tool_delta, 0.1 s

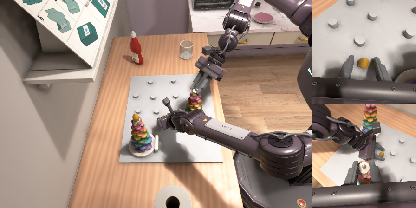R 115 644 600, -56 70 -44, -61 0 79, 23. L -21 828 598, -34 71 62, 88 0 47, 42. Camera 856, -6 77 64, 100 7 0

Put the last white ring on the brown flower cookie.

R499500501500499500517 L500499500500500500460
